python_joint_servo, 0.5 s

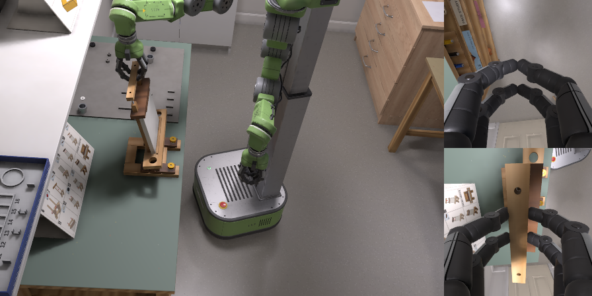R joints -32 60 38 13 121 151 -13, 579 128 428, -8 3 -100, -96 28 8, 18, tips 19 -16 145, 18 18 145, -18 17 145, -18 -16 146. L joints 62 -28 64 79 115 153 25, 240 502 206, 0 0 -100, -88 47 0, 0, tips 19 5 146, 18 -8 146, -18 -7 146, -18 6 146. Torso joints 841. Base. Camera 787 1432 1579, -27 -60 -76, -95 30 10
right.servo_j([-0.551, 1.053, 0.661, 0.230, 2.112, 2.641, -0.231])
right.gripper.move(0.018)
right.move_thumb(0.019, -0.016, 0.145)
right.move_index(0.018, 0.018, 0.145)
right.move_middle(-0.018, 0.017, 0.145)
right.move_ring(-0.018, -0.016, 0.146)
left.servo_j([1.089, -0.485, 1.114, 1.375, 2.011, 2.677, 0.434])
left.gripper.move(0.000)
left.move_thumb(0.019, 0.005, 0.146)
left.move_index(0.018, -0.008, 0.146)
left.move_middle(-0.018, -0.007, 0.146)
left.move_ring(-0.018, 0.006, 0.146)
torso.move(0.841)
base.move(0.000, 0.000, 0.000)

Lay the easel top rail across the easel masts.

right.servo_j([-0.552, 1.046, 0.639, 0.249, 2.128, 2.632, -0.221])
right.gripper.move(0.003)
right.move_thumb(0.019, 0.007, 0.134)
right.move_index(0.018, -0.015, 0.129)
right.move_middle(-0.018, -0.015, 0.128)
right.move_ring(-0.018, 0.016, 0.129)
left.move_thumb(0.019, 0.003, 0.144)
left.move_index(0.018, -0.004, 0.144)
left.move_middle(-0.018, -0.004, 0.144)
left.move_ring(-0.018, 0.003, 0.144)
